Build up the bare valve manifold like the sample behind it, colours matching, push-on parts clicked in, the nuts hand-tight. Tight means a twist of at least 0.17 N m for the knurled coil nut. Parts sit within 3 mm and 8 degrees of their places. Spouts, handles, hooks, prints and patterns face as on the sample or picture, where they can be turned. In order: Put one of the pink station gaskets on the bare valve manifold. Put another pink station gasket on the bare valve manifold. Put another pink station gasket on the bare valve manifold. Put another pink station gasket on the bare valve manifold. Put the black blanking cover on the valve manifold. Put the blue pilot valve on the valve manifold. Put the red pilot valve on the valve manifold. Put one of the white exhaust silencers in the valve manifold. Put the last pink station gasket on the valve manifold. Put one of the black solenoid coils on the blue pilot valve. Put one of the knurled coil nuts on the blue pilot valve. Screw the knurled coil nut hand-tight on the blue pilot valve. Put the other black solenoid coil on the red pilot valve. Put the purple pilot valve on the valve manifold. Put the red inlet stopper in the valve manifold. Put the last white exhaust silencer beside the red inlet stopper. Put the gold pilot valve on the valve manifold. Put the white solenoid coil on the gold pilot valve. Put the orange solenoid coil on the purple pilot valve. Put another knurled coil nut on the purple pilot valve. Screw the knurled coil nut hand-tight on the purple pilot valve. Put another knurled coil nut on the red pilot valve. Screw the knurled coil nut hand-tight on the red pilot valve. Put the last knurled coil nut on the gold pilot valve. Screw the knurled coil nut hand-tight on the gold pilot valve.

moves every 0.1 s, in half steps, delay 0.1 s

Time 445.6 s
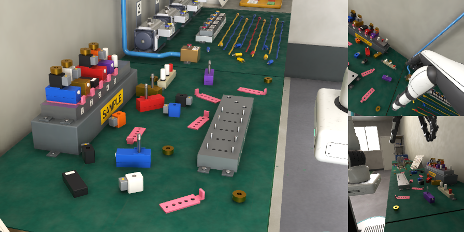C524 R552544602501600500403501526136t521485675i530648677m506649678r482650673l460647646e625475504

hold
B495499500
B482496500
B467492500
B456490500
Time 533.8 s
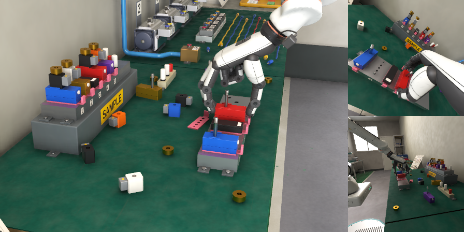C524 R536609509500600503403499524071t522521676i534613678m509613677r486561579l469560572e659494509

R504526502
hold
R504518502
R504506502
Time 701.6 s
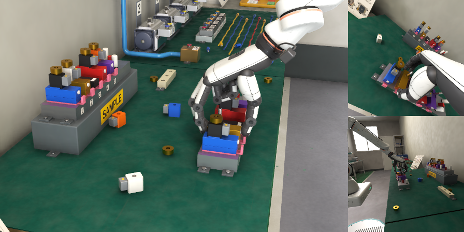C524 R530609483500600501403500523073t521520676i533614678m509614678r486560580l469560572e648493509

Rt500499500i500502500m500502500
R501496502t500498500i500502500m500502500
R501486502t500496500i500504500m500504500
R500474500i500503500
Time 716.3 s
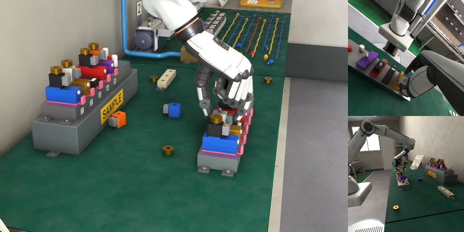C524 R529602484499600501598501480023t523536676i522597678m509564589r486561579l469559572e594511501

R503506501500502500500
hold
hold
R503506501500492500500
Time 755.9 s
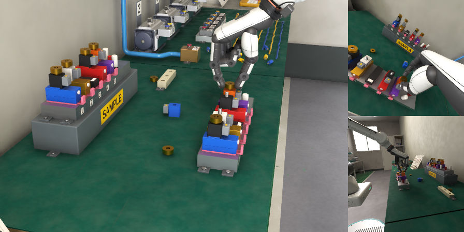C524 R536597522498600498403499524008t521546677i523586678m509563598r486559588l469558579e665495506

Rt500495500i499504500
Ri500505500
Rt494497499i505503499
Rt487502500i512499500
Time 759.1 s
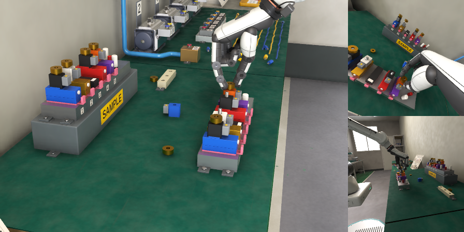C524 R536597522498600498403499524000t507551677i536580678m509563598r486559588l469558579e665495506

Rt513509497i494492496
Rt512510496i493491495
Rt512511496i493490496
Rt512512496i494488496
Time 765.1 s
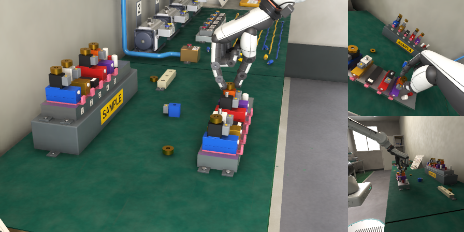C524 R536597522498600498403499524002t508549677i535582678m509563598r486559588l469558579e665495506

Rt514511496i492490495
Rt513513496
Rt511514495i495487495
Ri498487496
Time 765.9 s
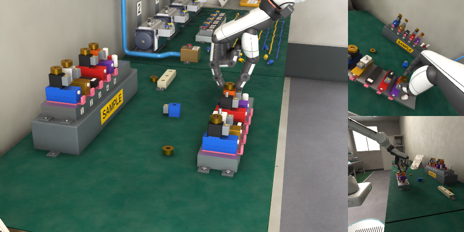C524 R536597522498600498403499524011t523544676i522588678m509563598r486559588l469558579e665495506

Rt487502500i512499500
Rt483507500i516494500
Rt486509500i513492500
Rt495510499i505491499
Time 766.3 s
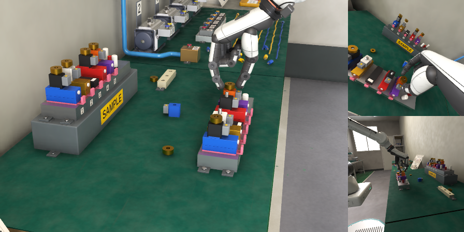C524 R536597522498600498403499524010t507545677i537587678m509563598r486559588l469558579e665495506

Rt504512499i497488498
Rt510513498i493486496
Rt512508499i495491497
Ri495492497
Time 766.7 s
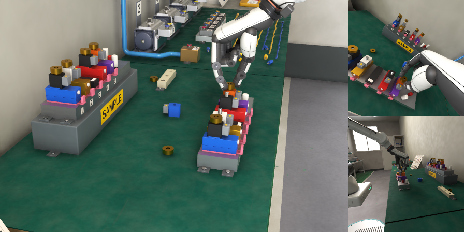C524 R536597522498600498403499524000t506553676i537579678m509563598r486559588l469558579e665495506

Rt512507499i495492497
Rt512508498i494492496
Rt513509497i494491496
Rt513510497i493491496
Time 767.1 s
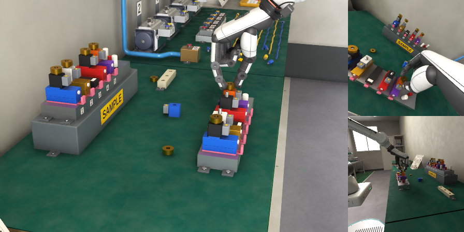C524 R536597522498600498403499524002t509550677i535582678m509563598r486559588l469558579e665495506

Rt513511496i493490496
Rt513512496i494488496
Ri496487496
Rt505500500i496501500
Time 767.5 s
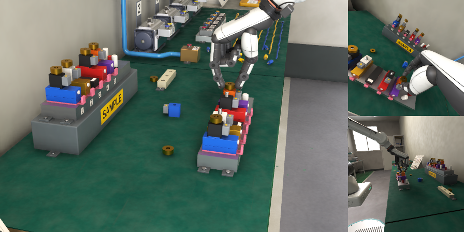C524 R536597522498600498403499524008t518545677i526586678m509563598r486559588l469558579e665495506

Rt502497499i498503499
Rt502496499i500504499
Rt498497499i503503499
Rt491500500i510500500
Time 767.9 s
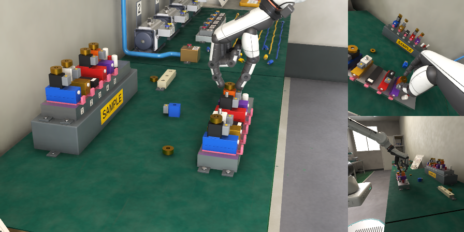C524 R536597522498600498403499524014t522542676i522590678m509563598r486559588l469558579e665495506

Rt484505500i515496500
Rt484509500i515492500
R501500502t490509500i508491500
Rt501511500i500490499
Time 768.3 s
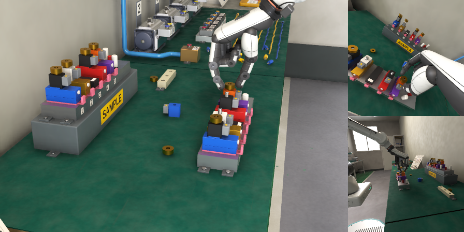C524 R536597522498600498403499524007t505547676i539585678m509563598r486559588l469558579e665495506

Rt508513499i494487497
Rt510513498i493487496
Rt512508499i495490497
Ri495491497
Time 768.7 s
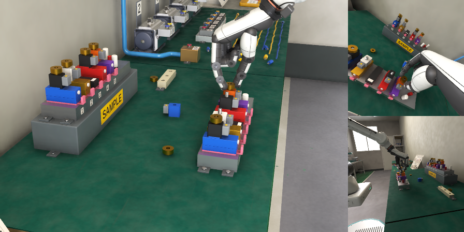C524 R536597522498600498403499524000t505552676i537580678m509563598r486559588l469558579e665495506

Rt513508498i494491496
Rt513509497i493491495
Rt513510496i492490495
Rt513511496i493489496
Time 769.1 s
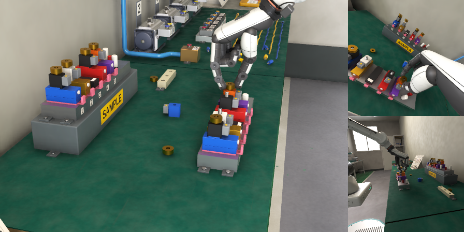C524 R536597522498600498403499524005t512548677i533584678m509563598r486559588l469558579e665495506

Rt512512496i494488496
Ri496487496
Rt508514496
Rt501498500i498502500
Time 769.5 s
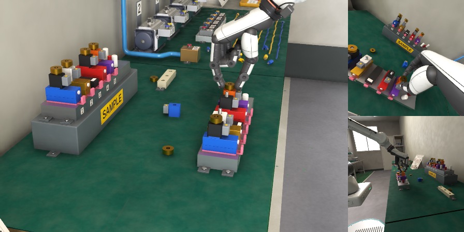C524 R536597522498600498403499524008t521546677i524586678m509563598r486559588l469558579e665495506

Rt500495500i499505500
Rt498495500i501505500
Rt493498500i507502500
Rt486503500i513497500
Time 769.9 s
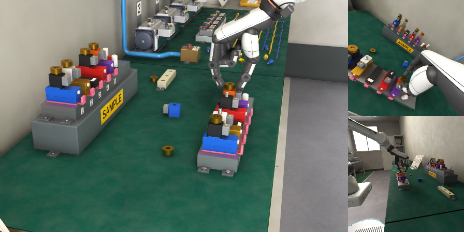C524 R536597522498600498403499524014t522542677i522590678m509563598r486559588l469558579e665495506

Rt483507500i516493500
Rt487509499i511492499
Rt497510499i504491499
Rt506512499i496488498
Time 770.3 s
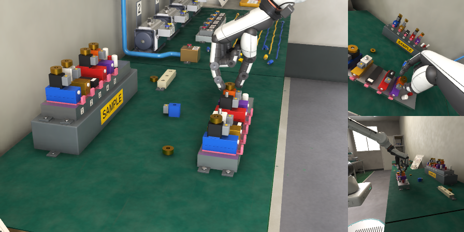C524 R536597522498600498403499524004t504548676i540584678m509563598r486559588l469558579e665495506

Rt510513498i493486496
Rt511508499i494491497
Rt511507499
Rt512507499i495492497
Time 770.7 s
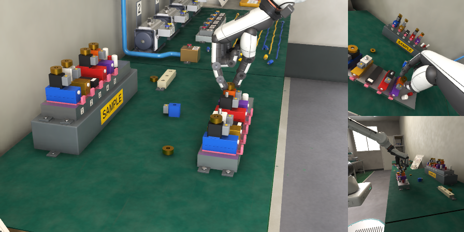C524 R536597522498600498403499524000t507552676i536580678m509563598r486559588l469558579e665495506

Rt513508498i494492496
Rt513509497i493491496
Rt514510496i493490495
Rt513511496i493489496
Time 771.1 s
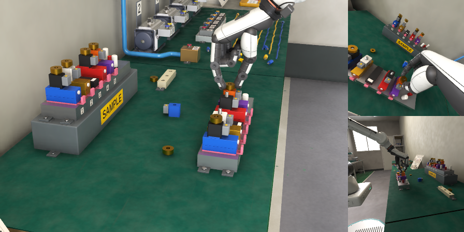C524 R536597522498600498403499524004t511548677i532584678m509563598r486559588l469558579e665495506

Rt512513496i494488496
Rt511514496
Rt504500499i497500499
Rt502497499i500503499
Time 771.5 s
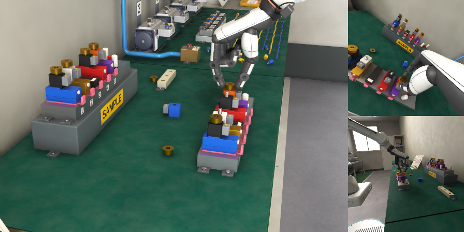C524 R536597522498600498403499524010t522545677i522587679m509563598r486559588l469558579e665495506

Rt500496499i500504499
Rt496498500i505502500
Rt489501500i511499500
R500500500t483506500i515494500
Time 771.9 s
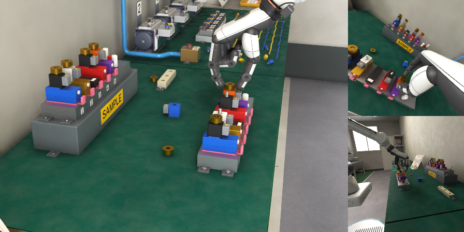C524 R536597522498600498403499524015t520541676i525591678m509563598r486559588l469558579e665495506

Rt484508500i514492500
Rt493509500i507491500
Rt503511499i499490498
Rt510513498i494487496
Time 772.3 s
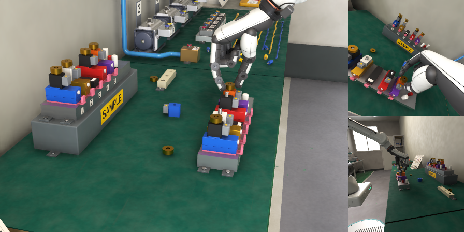C524 R536597522498600498403499524004t503548676i540583678m509563598r486559588l469558579e665495506

Rt512509499i494490497
hold
Rt511508499i494492497
Rt511509498i494491496
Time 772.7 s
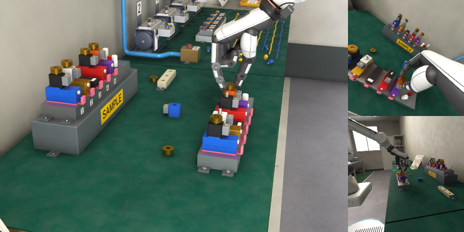C524 R536597522498600498403499524000t508551677i537580678m509563598r486559588l469558579e665495506

Rt512509497i493491496
Rt512510496i493490495
Rt513511496i493490496
Rt512513496i494489496
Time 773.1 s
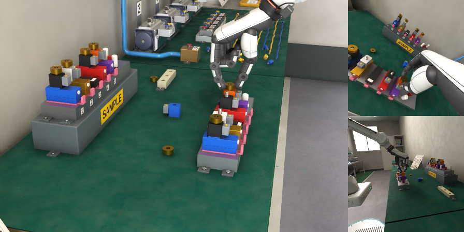C524 R536597522498600498403499524006t515547677i529585678m509563598r486559588l469558579e665495506

Ri496488496
Rt504500500i496501500
Rt502497499i498503500
Rt501495499i499505500
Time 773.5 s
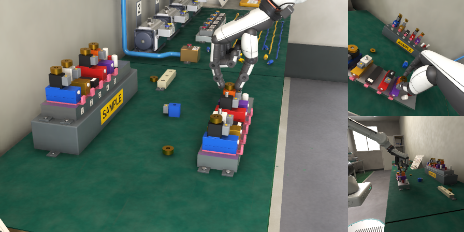C524 R536597522498600498403499524010t521545677i522587678m509563598r486559588l469558579e665495506

Rt499496499i502503499
Rt492499500i508501500
Rt485504500i514497500
Rt483508500i515493500
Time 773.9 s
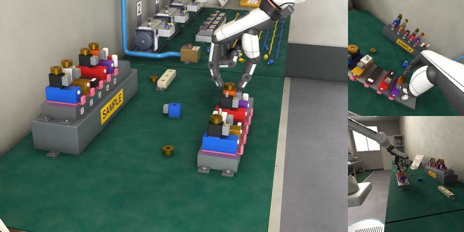C524 R536597522498600498403499524015t517541676i527591678m509563598r486559588l469558579e665495506

Rt489509500i510492500
Rt499510500i502490499
Rt508513499i496488497
Rt511513498i494486496
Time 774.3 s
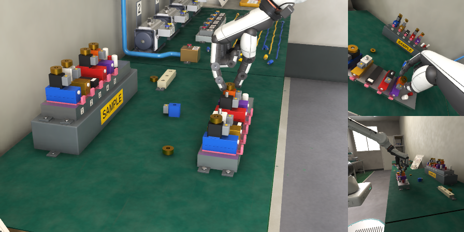C524 R536597522498600498403499524000t505551676i539580678m509563598r486559588l469558579e665495506

Rt511508499i495491497
Rt511507499i494492497
Rt512507498
Rt513508498i494492496
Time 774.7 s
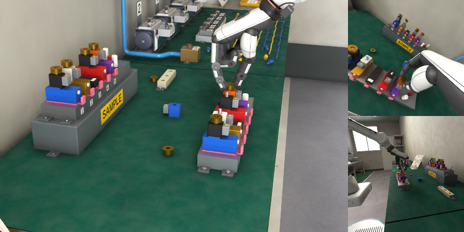C524 R536597522498600498403499524000t508551677i536581678m509563598r486559588l469558579e665495506

Rt514509497i494491496
Rt515510497i493491496
Rt515511496i493489496
Rt514512496i494488496
